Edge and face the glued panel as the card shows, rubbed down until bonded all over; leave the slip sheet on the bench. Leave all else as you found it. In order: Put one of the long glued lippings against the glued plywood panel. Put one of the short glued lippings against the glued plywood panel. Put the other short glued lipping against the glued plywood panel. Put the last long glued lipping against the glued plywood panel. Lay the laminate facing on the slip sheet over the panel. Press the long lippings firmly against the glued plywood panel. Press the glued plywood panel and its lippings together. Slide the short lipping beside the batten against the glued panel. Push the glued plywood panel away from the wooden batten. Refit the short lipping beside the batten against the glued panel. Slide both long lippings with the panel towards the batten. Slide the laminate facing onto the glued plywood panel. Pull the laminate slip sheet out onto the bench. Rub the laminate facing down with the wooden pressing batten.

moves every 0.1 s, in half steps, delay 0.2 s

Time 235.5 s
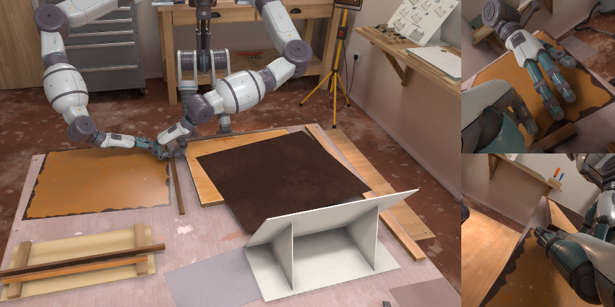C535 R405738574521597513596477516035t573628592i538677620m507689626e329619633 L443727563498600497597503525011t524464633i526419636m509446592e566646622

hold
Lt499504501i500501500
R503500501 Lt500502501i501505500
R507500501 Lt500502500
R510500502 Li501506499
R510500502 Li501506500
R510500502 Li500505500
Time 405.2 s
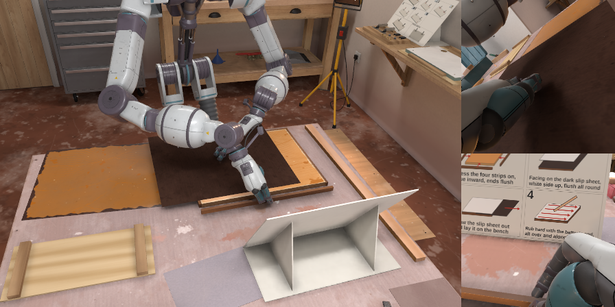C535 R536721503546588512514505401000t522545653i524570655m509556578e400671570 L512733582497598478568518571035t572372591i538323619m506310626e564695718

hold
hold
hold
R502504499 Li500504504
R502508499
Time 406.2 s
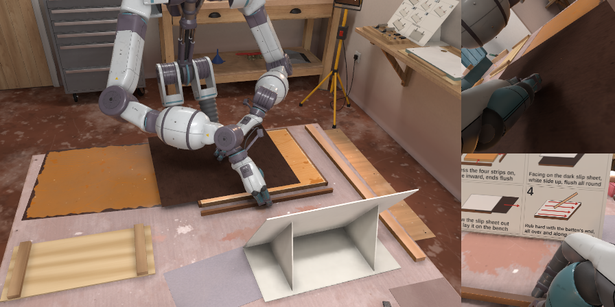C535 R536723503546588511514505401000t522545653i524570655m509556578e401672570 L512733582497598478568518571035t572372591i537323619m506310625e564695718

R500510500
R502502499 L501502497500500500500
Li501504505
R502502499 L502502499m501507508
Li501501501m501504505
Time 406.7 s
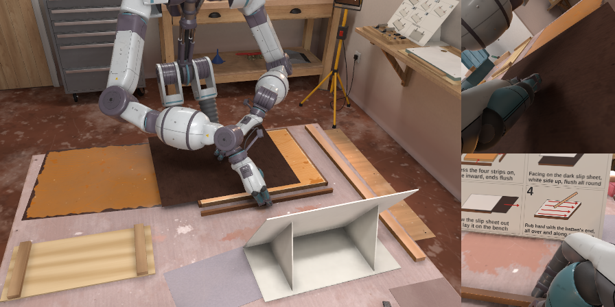C535 R536723503546588511514505401000t522545653i525569655m509556578e401672570 L512733582495597476567521571032t572372591i538325622m507314629e564695719

Li500501501
hold
Rt501508498i501493498 Li500500499
Rt500502500i500498500 Li500499499m500504504
Rt500499500i500501500 Li500499498m500503503
Li500498498
Rt500499499i500501499 Lm500502502
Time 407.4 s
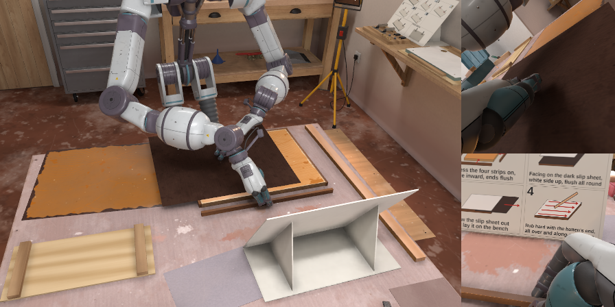C535 R536723503546588511514505401000t521544654i524570655m509556578e401672570 L512733582496597477568520571032t572372591i538325622m507314630e564695719

Ri500501500 Lm500502502
Rt501496500i500504500 Lm500501501
Rt501496500i499505500 Lm500501501
Ri499505500 Lm499500500
Rt500499500i499504500 L499504498
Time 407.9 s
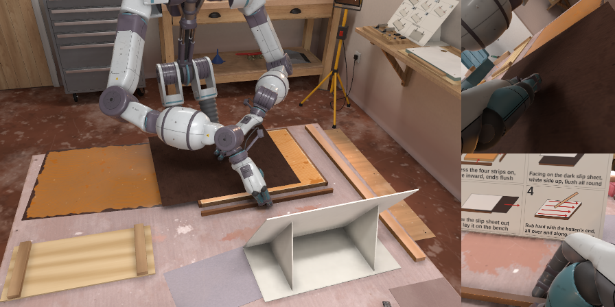C535 R536723503546588511514505401004t522540653i524573655m509556578e401672570 L512733582496597477568520571034t572372591i538323620m507312628e564695719

Rt500501500 Lm500501500
Ri500503500 Lm500501500
R502502499 Li499500500m501500500
R508502502501500497500
R516502505502500492500 Lm500500501
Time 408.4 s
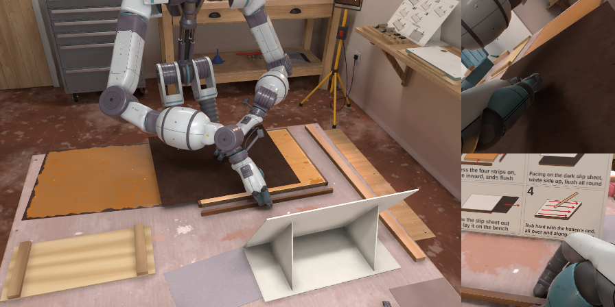C535 R536723503546588511514505401006t522540653i524576654m509556578e401672570 L512733582496597477568519571035t572372591i538323620m506311626e564695719

R524504507503500489500i500499501
R527504508504500486500
R524504507503500489500i500498501
R516504505502500492500
hold
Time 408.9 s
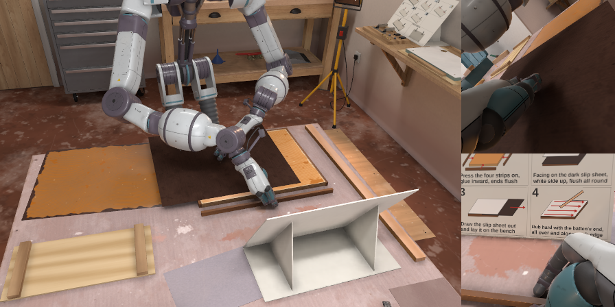C535 R543723504554583514515507401005t522540653i524576655m509556578e403675572 L512733582496597478568519571035t572372591i537323619m506310626e564695719

R503504501
hold
Ri499500499
R500502500503500501500
R501500497511498503500 L500504500
R502498495520496508500 L500506500504500498500m501501501
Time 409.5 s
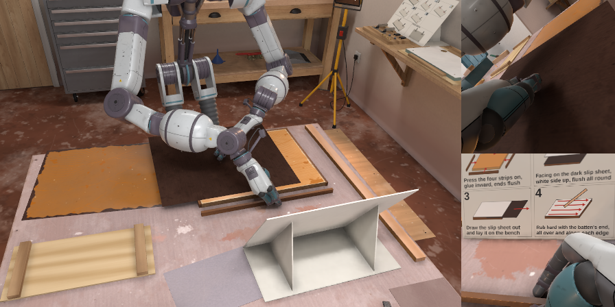C535 R544723505555582515515507401005t522540653i524575655m509556578e404675573 L512733582496597478568519571035t572372591i537323619m506310626e564695719

R502496492533492514500i500501500m500500502 L502510499504500495500
R503496489542490519500e548448450 L502512499506500494500m501502501
R504496486546490518500m500500502e560446452 L501516502i500501501
R502496487543490518500i500501501m500500502 L501518502508500494500i500502502m501503503
R502496492538492516500i499502501m500500502 Li500503504
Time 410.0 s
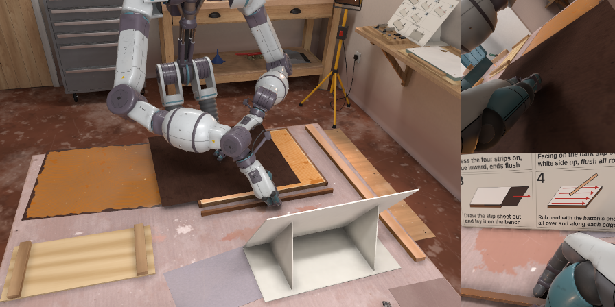C535 R544722504543579543519539410005t522540653i524575654m509556580e414665563 L512734582497598478568518571037t572372591i537321617m506308623e564695718

R501496497529494512500m500500502 L500516500i501503504m501504504
R498498505515496508500m500499502 L500516500510500493500i501503505m501504505
R497498511 Li501505507
R496500514 Li501505507
R494502514i500499499 Lm501506507
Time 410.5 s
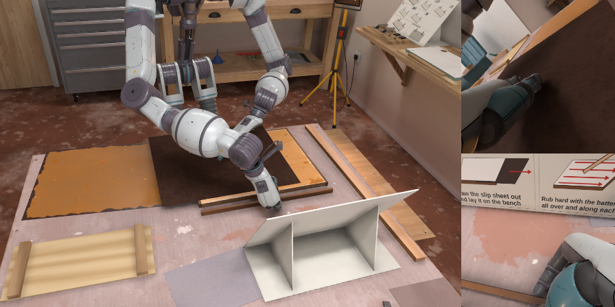C535 R544721505534571561518559421006t522540653i523577655m509555583e424659559 L512735582497598479568518571039t572372591i537318614m506307620e564695718

R494502514 Li501505506m501506508
R494502514i500499500 Li501506507m501507508
R497500515 Lm501507509
R496502514 Lm501509511
R498502510 Li501506507
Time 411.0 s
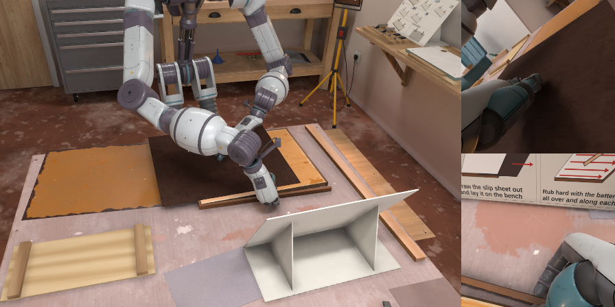C535 R542721510534572561518558421005t522540653i524576655m509555583e420662560 L512734582497598478568518571038t572372591i537320616m506308622e564695718

R498502505 Li501507507m501510512
L501516502i501507508m501510511
Li501509509m501509510
hold
Li501509509m501510510
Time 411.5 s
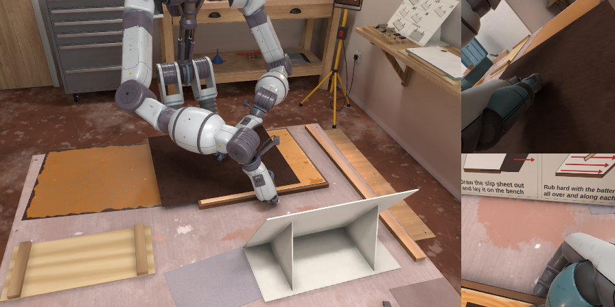C535 R542721512534572561518558421005t522540653i524576655m509555583e419662561 L512734582496597478568519571036t572372591i538322618m506309624e564695719

R500502500i500500499 Lm501510510
R498502505 Li501509509m501510511
R497500511 Li501509510m501510511
R497500511i500499500 Li501510510m501511511
R498502513 Lm501511511
Ri501495499 Li501509510
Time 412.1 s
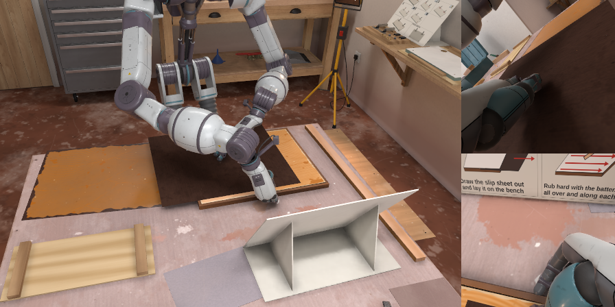C535 R541721513534572561518558421007t522540653i523580655m509555583e418663561 L512734582496597478568519571036t572372591i538322619m506310625e564695719

R498506510i501493499 Li501510510
R498506510503498501500i501491498 Li501509510
R500506509
Ri500489498
Ri500489498 Li500509509
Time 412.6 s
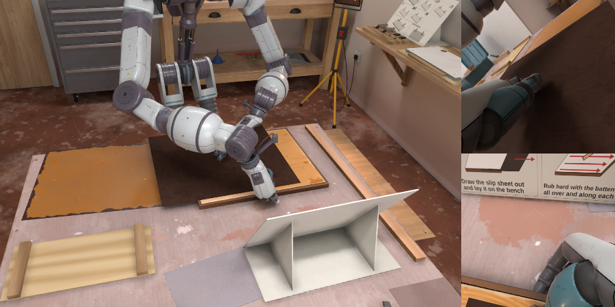C535 R541720513534572561519558421008t522540653i524581656m509555583e417663561 L512734582496597477568519571035t572372591i538323619m507310625e564695719

Ri500488498
Ri501488497
Ri501487497 Lm500510511
hold
Ri501487497 Li500508509
Ri502486496
Lm500510510
Ri502485496
R499504507 L502516504i499508508
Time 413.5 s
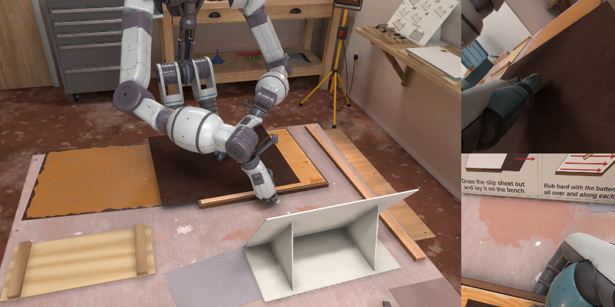C535 R541721513534572561519558421006t522540653i523579655m509555583e417663561 L512734582496597477568520571035t572372591i538323620m507310626e564695719

R501502502i502485496 L502512504
R503494496 L503506501
R503482494 L503500501m500509509
R503464494 L503496501
R501452497498498501500 L501490502i499505505m499507507
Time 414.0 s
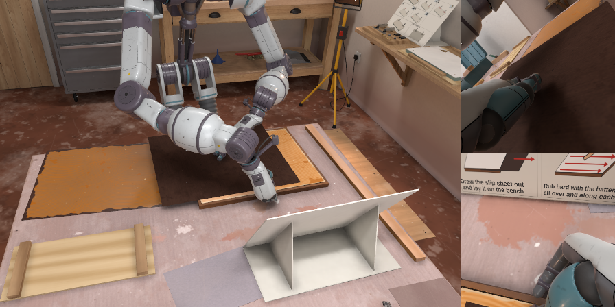C535 R541719512534572561519559421002t522540653i525570654m509555583e418662561 L512732582497598479568518571033t572372591i538325622m507313628e565695718

R487450498492496502500i499504501m500500502 L501480502i499503503m499505505
R470456498482490505500t499500500i498511503m500499506 L503470501i499502502
R447466499472484508500i498511503m500500506 L509460504503496496500i500496496m500499499
R431474498464478510500i499507502m500500506 L524456515502492499500i501494494m500493493
R421482501459476513500e415476493 L549458533502482499500i501494494m501492492e511486542
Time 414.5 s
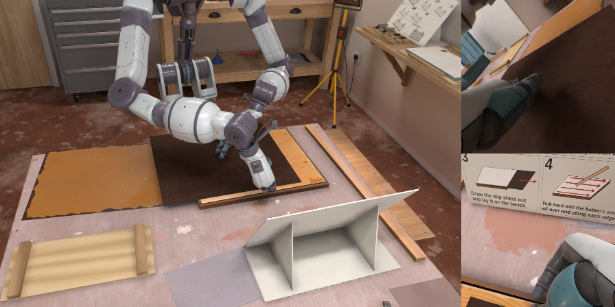C535 R535708511527580553522548415003t522540653i524573654m509554588e410658558 L513725582500598481568513572028t572372592i537329626m506318634e566694715

R420484504457476514500 L576462548502474499500i500497496e513478570
R420484504457476514500i500501500m500500502 L595466558500468500500e516468589
R420488504456474512500 L605470564499464498500e513464597
R420488502456474512500 L610472566501462497500e509462597
R418490503459476513500 L609470564501462497500e502460594
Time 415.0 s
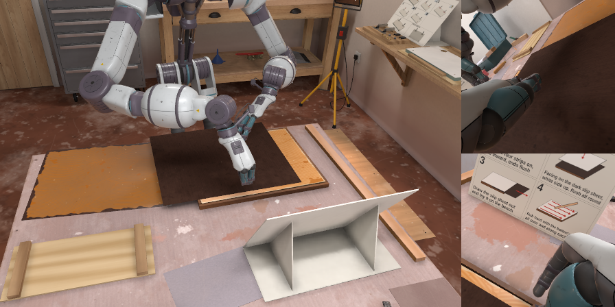C535 R512703510509598519539514409005t521540653i524576655m509554593e386652558 L534714595504598482548514587035t572372592i537323619m507311626e570687735

R421490501461478512500 L609468564501462497500e497458588
R431492503465480512500 L609470564501462497500e490462583
R450496504475484509500 L605472562501462497500e484468572
R469500501485490506500 L593476555501468497500e481474558
R486502499492496502500 L569482540501476497500
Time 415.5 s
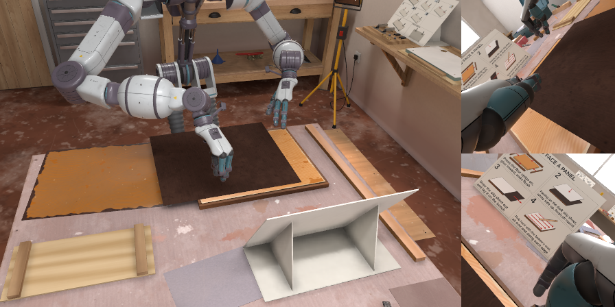C535 R493701509499599485556488418005t521540653i524577655m509554593e364646563 L564706613510598485515514598035t572372592i537323619m507311626e569676758

R497502499 L544490524501484497500
L521498509
hold
hold
hold
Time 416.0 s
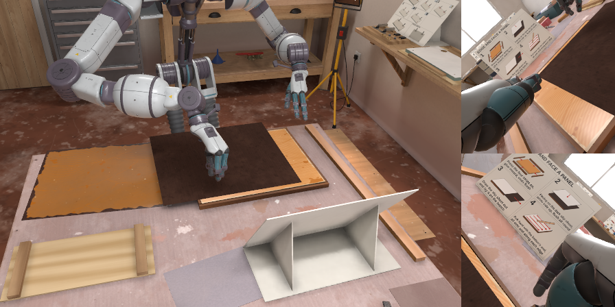C535 R491701509498598481558486420005t521540653i524577655m509554593e362646563 L574703619513598486503514599035t572372592i537323619m507311626e566674764

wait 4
R498502501 B499499500
B495497498
B488493496
B479488494
B471483492
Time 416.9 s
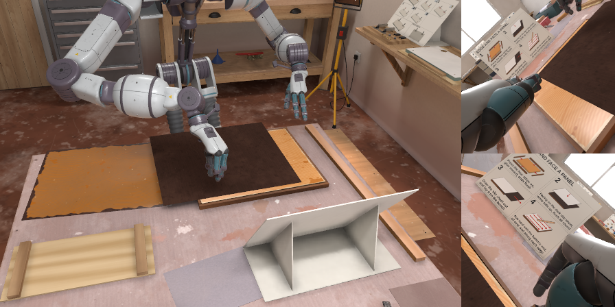C535 R489701509498598482557486419005t521540653i524577655m509554593e359646566 L573703619512598486503513599035t572372592i537323619m507311626e565674765

B464479490
B458475488
B452472486
B448470484
B444468483
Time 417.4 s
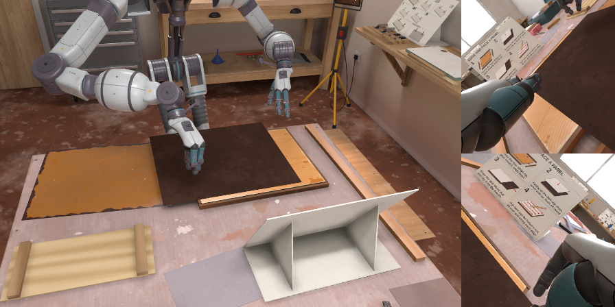C535 R465701521497598482554486417005t521540653i524577655m509554593e335646583 L553703628512598486507513599035t572372592i537323619m507311626e548674774

B442467483
B440466483
B440465483
B441466483
B443467483
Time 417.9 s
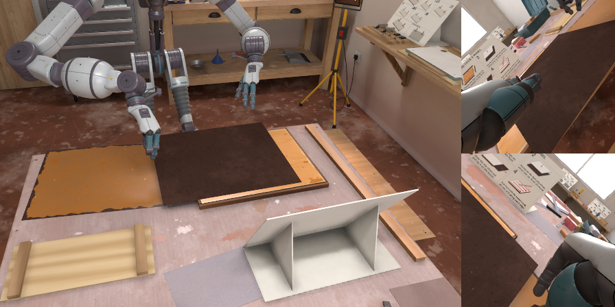C535 R425701542496598482549486414005t521540653i524577655m509554593e299646613 L519703643511598485513513598035t572372592i537323619m507311626e524674790

R502500499 B446469484
B450471485
B455474487
L502502499 B461477489
B468481491
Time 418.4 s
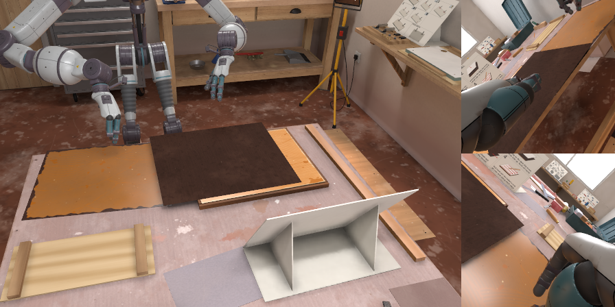C535 R385700567496598482543486411005t521540653i524577655m509554593e268646642 L486703661511598484520514597035t572372592i537323619m507311626e503674805

B475485492
B482490494
B490494497
hold
hold
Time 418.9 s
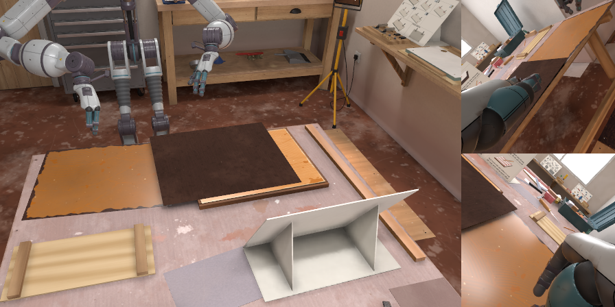C535 R370700577495598482541485410005t521540653i524577655m509554593e255646655 L473703669510598484522514597035t572372592i537323619m507311626e494674812

hold
hold
hold
hold
Rt514505500i499512502m499500506
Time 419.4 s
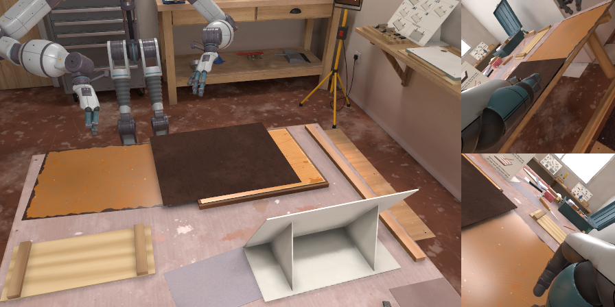C535 R371701576495598482541486410005t521540653i524577655m509554593e255646655 L474703668510598484522514597035t572372592i537323619m507311626e494674812

Rt545524491i501548498m498510534
Rt560546474i505574485m496560561
Rt548562455i511575472m497615540
Rt509567446i511554468m499617502
Rt489546462i509528477m501573476
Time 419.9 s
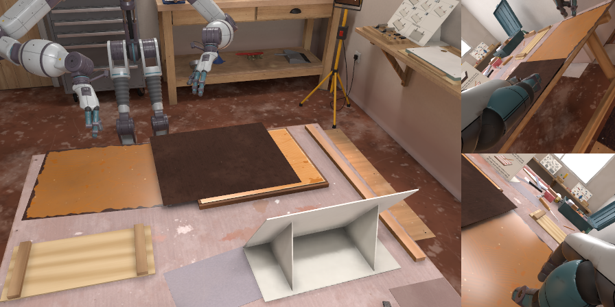C535 R371701576495598482541486410019t576570639i526636649m506585647e255646655 L474703669510598484522513597035t572372592i537323619m507311626e494674812

Rt488522481i505512488
Rt492508493i503505495m501510490
R500502500t497503498m500507492
R500512496
R497526490t498500501
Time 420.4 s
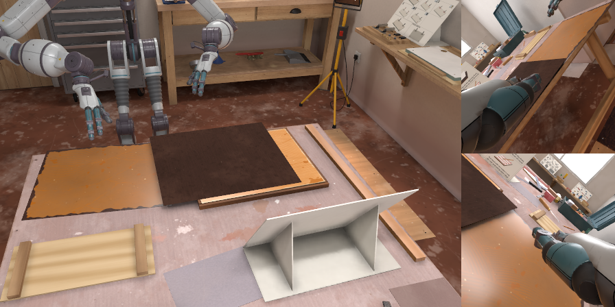C535 R371701576495598482541486410034t574628591i538678619m506687629e255646655 L474703669510598484522514597035t572372592i537323619m507311626e494674812

R495548482t500499501i500500499m500501499
R493568474500498500500t499500501
R494582472i500500499
R493584470500498500500e518522504
R492576477t500500499i500500501e515518503
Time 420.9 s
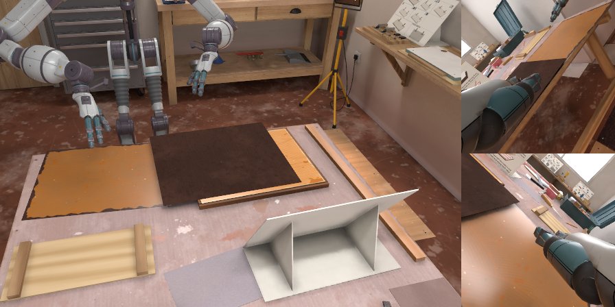C535 R370715571495598483542486410035t573628592i538678619m506690626e258651656 L474703669510598484522513597035t572372592i537323619m507311626e494674812

R496558484t501500500e514518504
R498546492t499500500
R498532496
R500528500t499500500i500501499
R501528502i500501498
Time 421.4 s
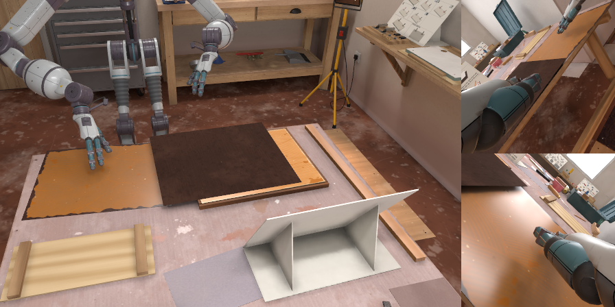C535 R368729567495598483542487410035t573628592i538678620m506690626e262655657 L474703669510598484522513597035t572372592i537323619m507311626e494674812

R500526500i500501498
R500526500
R500526500i500502498
R498526501
R498526501i501500500
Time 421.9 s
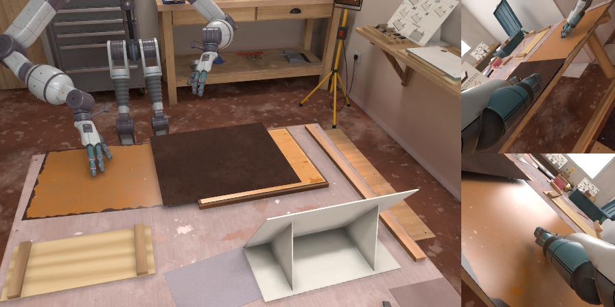C535 R369736567496598482542485411036t572628592i537678619m506691625e263659659 L474703669510598484522514597035t572372592i537323619m507311626e494674812

R500522500i501499501m501497504
Ri501499500m501496505
Ri502498501m501495507
Ri502496504m501494507
Ri502494507m501492509
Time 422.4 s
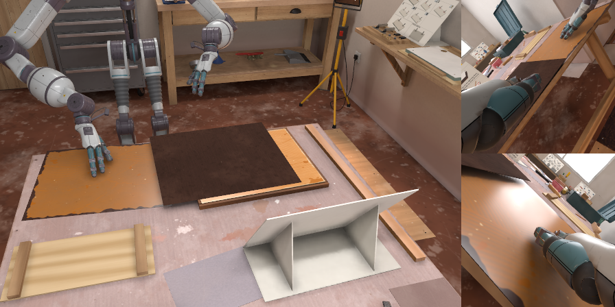C535 R369739567497598479542482411039t572628592i537681614m506694621e264661660 L474703669510598484522514597035t572372592i537323619m507311626e494674812

R498512501i501493508m502492509
R490512503509498504500i501493508
R481514508i501493508m502492509
R469514514509496504500i501492509m501491510e478480498
R454516520509496504500i500492509m500490511e465474503
